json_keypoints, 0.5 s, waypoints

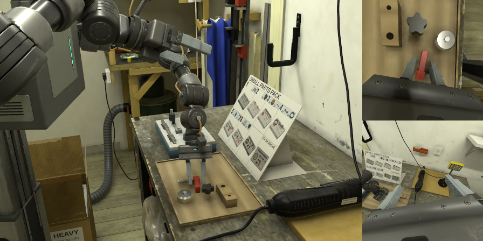R 515 -237 534, 82 37 -43, 53 -78 34, 110. L 508 54 40, 4 -40 -92, -100 -9 0, 34. Camera 549 -1079 722, -7 92 -38, 100 6 -4
{"right": {"points": [415.9, -282.2, 585.4, 480.2, -186.9, 511.8, 549.1, -287.8, 556.3]}, "left": {"points": [502.9, 101.4, 150.1, 480.9, 51.4, 40.0, 534.6, 56.3, 40.2]}}

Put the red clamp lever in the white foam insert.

{"right": {"points": [415.8, -281.8, 585.4, 480.1, -186.6, 511.8, 549.0, -287.5, 556.3]}, "left": {"points": [503.2, 101.5, 150.4, 498.2, 53.0, 40.3, 518.1, 54.8, 40.4]}}
